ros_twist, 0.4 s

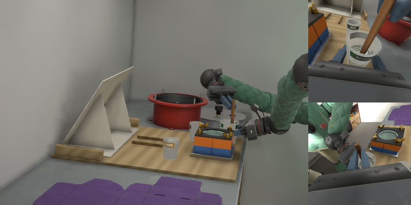R 587 -467 156, -18 91 -37, 98 19 1, 11. L 600 -449 51, 82 -47 -32, -50 -87 0, 67. Base. Camera 1302 1445 576, -20 -96 -21, -98 19 7

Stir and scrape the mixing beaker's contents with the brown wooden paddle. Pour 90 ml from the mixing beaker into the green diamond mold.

right_twist: {linear: {x: 0.073, y: 0.002, z: -0.001}, angular: {x: 0.00, y: 0.00, z: 0.00}}
right_gripper: {position: 0.000}
left_twist: {linear: {x: 0.002, y: 0.000, z: -0.001}, angular: {x: 0.00, y: 0.00, z: 0.00}}
left_gripper: {position: 0.064}
cmd_vel: {linear: {x: 0.000, y: 0.000}, angular: {z: -0.004}}
